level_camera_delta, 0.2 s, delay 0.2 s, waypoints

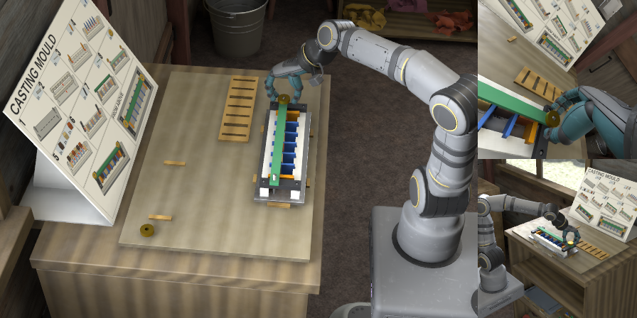R 92 1032 1286, 1 100 0, -89 1 46, 33, tips 9 16 104, 20 62 105, 5 62 105. Base. Camera 1112, -1 69 73, 100 1 0

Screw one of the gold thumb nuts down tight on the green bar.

R500500502500426501502t503499500i500501500m501502500 B500500500
